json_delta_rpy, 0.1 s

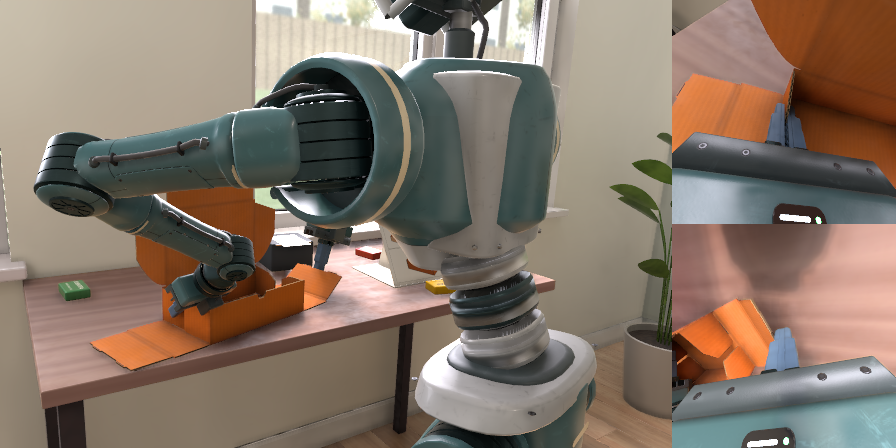R 492 -263 44, 1 33 -94, -21 -92 -32, 0. L 512 111 37, 77 4 -64, 5 -100 0, 2. Base. Camera -316 641 410, 63 -75 -20, -76 -65 4

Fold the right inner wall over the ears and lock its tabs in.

{"right": {"position": {"x": -0.3, "y": 7.6, "z": 1.6}, "rotation": {"roll": 2.4, "pitch": 0.4, "yaw": -0.6}, "grip": 0.14}, "left": {"position": {"x": -0.9, "y": -0.3, "z": 0.3}, "rotation": {"roll": 0.3, "pitch": -0.3, "yaw": 0.0}, "grip": 0.00}}
